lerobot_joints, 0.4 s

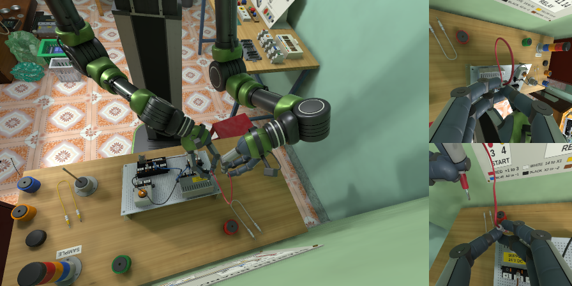R joints -43 3 97 41 -40 80, 505 203 222, 71 37 -60, 35 -92 -16, 0, tips 0 -6 144, 12 10 147, -12 1 144. L joints 24 15 105 75 -111 108, 535 240 314, 15 -44 -88, 9 -88 46, 0, tips 0 8 145, 12 -8 146, -12 1 143. Torso joints 738. Base. Camera 733 119 801, -49 16 -86, 9 99 13
{"right_j1.pos": -43.4, "right_j2.pos": 2.6, "right_j3.pos": 96.8, "right_j4.pos": 40.8, "right_j5.pos": -40.1, "right_j6.pos": 79.6, "right_grip.pos": 0, "right_thumb_x.pos": 0.0, "right_thumb_y.pos": -5.5, "right_thumb_z.pos": 143.8, "right_index_x.pos": 11.5, "right_index_y.pos": 9.8, "right_index_z.pos": 146.7, "right_middle_x.pos": -11.5, "right_middle_y.pos": 0.8, "right_middle_z.pos": 143.9, "left_j1.pos": 23.6, "left_j2.pos": 14.5, "left_j3.pos": 104.6, "left_j4.pos": 75.2, "left_j5.pos": -111.0, "left_j6.pos": 107.9, "left_grip.pos": 0, "left_thumb_x.pos": 0.0, "left_thumb_y.pos": 8.0, "left_thumb_z.pos": 144.6, "left_index_x.pos": 11.5, "left_index_y.pos": -7.5, "left_index_z.pos": 145.7, "left_middle_x.pos": -11.5, "left_middle_y.pos": 1.2, "left_middle_z.pos": 143.5, "t1.pos": 737.9, "forward.pos": 0.0, "left.pos": 0.0, "turn_left.pos": 0.0}

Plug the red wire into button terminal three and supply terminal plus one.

{"right_j1.pos": -44.8, "right_j2.pos": -1.8, "right_j3.pos": 97.7, "right_j4.pos": 48.2, "right_j5.pos": -36.3, "right_j6.pos": 71.6, "right_grip.pos": 0, "right_thumb_x.pos": 0.0, "right_thumb_y.pos": 7.5, "right_thumb_z.pos": 137.8, "right_index_x.pos": 11.5, "right_index_y.pos": -8.1, "right_index_z.pos": 137.8, "right_middle_x.pos": -11.5, "right_middle_y.pos": -6.9, "right_middle_z.pos": 139.9, "left_j1.pos": 23.5, "left_j2.pos": 8.6, "left_j3.pos": 103.4, "left_j4.pos": 63.2, "left_j5.pos": -111.2, "left_j6.pos": 78.8, "left_grip.pos": 0, "left_thumb_x.pos": 0.0, "left_thumb_y.pos": -3.7, "left_thumb_z.pos": 139.1, "left_index_x.pos": 11.5, "left_index_y.pos": 11.7, "left_index_z.pos": 135.3, "left_middle_x.pos": -11.5, "left_middle_y.pos": 7.6, "left_middle_z.pos": 140.1, "t1.pos": 737.9, "forward.pos": 0.1, "left.pos": 0.0, "turn_left.pos": 0.0}
